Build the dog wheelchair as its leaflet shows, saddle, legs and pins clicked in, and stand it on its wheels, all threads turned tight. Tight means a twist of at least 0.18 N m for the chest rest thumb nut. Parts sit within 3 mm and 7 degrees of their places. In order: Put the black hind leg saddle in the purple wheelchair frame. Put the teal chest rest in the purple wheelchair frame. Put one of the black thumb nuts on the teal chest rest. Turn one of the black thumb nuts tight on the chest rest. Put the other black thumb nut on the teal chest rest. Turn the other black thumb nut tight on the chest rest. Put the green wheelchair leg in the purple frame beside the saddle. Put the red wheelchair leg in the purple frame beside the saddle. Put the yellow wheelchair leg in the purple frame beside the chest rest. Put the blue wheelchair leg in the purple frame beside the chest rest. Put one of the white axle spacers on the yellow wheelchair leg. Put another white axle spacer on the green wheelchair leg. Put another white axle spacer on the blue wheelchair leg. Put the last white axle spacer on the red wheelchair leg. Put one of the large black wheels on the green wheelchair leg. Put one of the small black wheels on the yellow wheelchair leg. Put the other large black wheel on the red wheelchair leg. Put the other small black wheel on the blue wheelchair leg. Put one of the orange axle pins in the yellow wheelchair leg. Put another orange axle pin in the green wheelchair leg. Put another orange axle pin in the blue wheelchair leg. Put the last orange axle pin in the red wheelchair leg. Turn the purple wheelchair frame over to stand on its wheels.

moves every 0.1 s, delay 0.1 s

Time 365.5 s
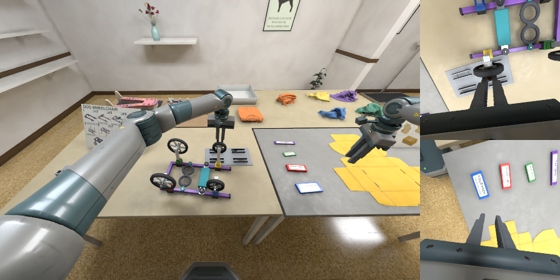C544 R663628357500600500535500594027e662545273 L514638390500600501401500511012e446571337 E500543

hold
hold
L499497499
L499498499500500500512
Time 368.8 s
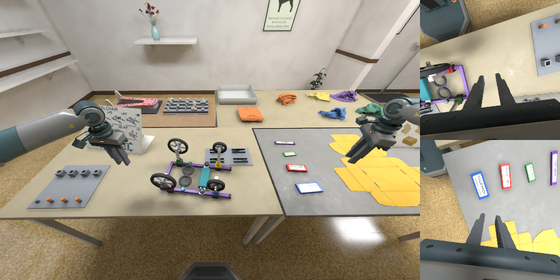C544 R664628357500600500535500594027e663545273 L398632347501600501401500511030e348566278 E500543

L427529472
L427529473
L427529473
L427529473500499501500
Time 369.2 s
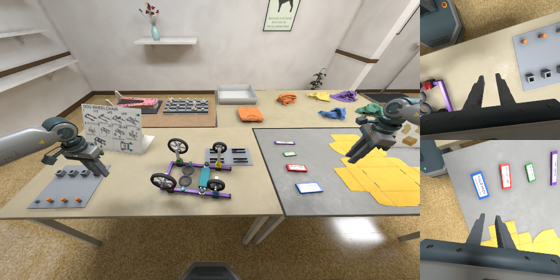C544 R664628357500600500535500594027e663545273 L374642338501600500401500511030e341564260 E500543

L428529473
L434531475
L443534478
L459532484
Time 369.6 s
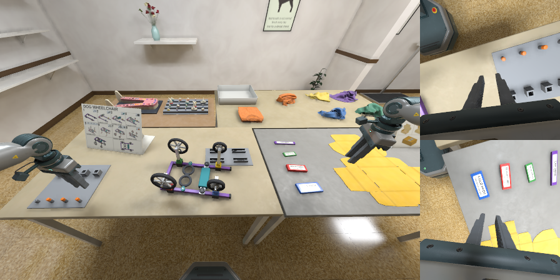C544 R664628357500600500535500594027e663545273 L350653329500600500401500510030e338562248 E500543

L473527489
L487516495
L495508497
hold
